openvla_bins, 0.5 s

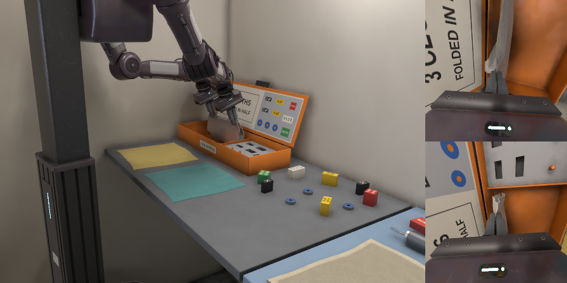R 89 -81 1553, 29 85 43, -81 46 -37, 2. L 2 -122 1692, 29 85 44, -81 46 -36, 2. Base. Camera 1278, 1 -96 -29

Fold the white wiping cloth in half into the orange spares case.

111 146 123 128 128 128 4 111 146 123 128 128 128 0 128 128 128
